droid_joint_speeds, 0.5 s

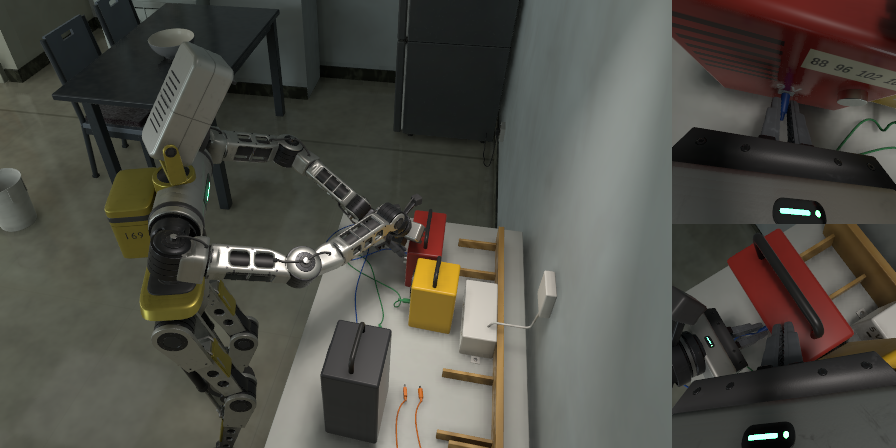R joints 70 -1 -65 42 -117 53 -16, 662 49 166, 45 42 -79, 77 -63 10, 3. L joints 67 24 -93 66 -136 37 47, 637 107 56, 63 -19 -75, -30 -95 0, 11. Torso joints 454. Base. Camera 368 -1120 1274, 4 75 -66, 100 -8 -3

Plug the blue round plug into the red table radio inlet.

[0.00, 0.01, -0.01, 0.03, -0.01, 0.01, 0.02, 0.94, -0.02, 0.05, 0.01, 0.10, -0.07, 0.03, 0.07, 1.00, 0.000, 0.001, 0.000, 0.000]
